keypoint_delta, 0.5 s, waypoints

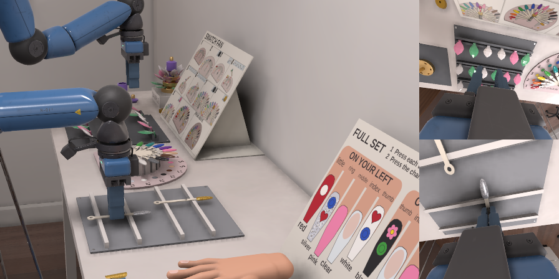R -180 570 1295, 0 100 1, 27 0 -96, 7. L -214 460 1962, 1 100 0, 27 0 -96, 31. Base. Camera 594, 0 31 95, 100 -1 0

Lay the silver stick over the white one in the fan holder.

R499431527506501493496500505 L501499500 B500500500
